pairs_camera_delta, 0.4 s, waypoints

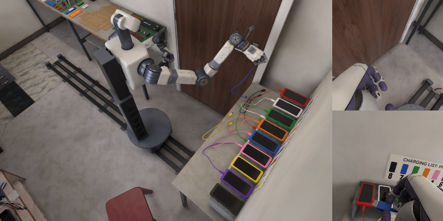R 581 -298 1276, 60 42 68, 46 50 -73, 4, tips 18 33 106, 18 59 109, 6 45 65, -10 42 58, -22 41 53. L 16 -394 1762, -6 96 28, -86 9 -51, 14, tips 17 -26 106, 17 -67 108, 7 -43 74, -10 -40 66, -21 -39 60. Base. Camera 2104, -10 -54 -84

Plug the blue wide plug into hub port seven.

R: grip=-4 thumb thumb_x=+0 thumb_y=+3 thumb_z=-1 index index_x=+1 index_y=-5 index_z=-2 middle middle_x=+0 middle_y=+0 middle_z=+0 ring ring_x=+0 ring_y=+0 ring_z=+0 little little_x=+1 little_y=+0 little_z=-1 | L: grip=+1 thumb thumb_x=+0 thumb_y=+1 thumb_z=+1 index index_x=+0 index_y=+0 index_z=+0 middle middle_x=+0 middle_y=+0 middle_z=+0 ring ring_x=+0 ring_y=+0 ring_z=+0 little little_x=+1 little_y=+0 little_z=-1
